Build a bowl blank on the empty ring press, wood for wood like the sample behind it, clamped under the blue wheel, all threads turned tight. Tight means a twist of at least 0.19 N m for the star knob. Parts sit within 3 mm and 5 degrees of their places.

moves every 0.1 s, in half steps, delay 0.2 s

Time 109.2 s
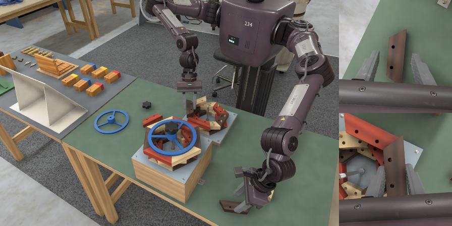C541 R516680461499591459400500503032e483591550 L547692351460591507517500599052e613608414

hold
R501506502 L502522503
R504510502 L502542503
R506514501500502500500 L502546503
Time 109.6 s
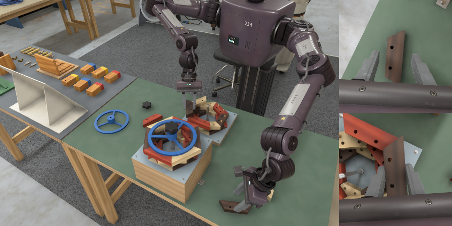C541 R516681461499591459400500503032e483591550 L547692352460591507517500599052e613608414

R504514502 L501538504
R502514503 L501522504
R502514503
R501514504
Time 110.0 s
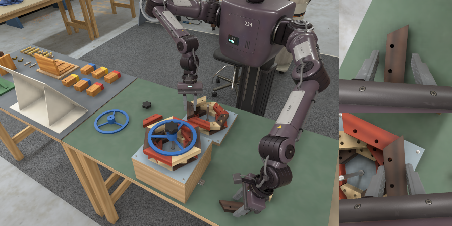C541 R516683461498591460400500504032e483592549 L547700352460591507517500599052e611614415

R501514504
R501514502
R501512502
hold
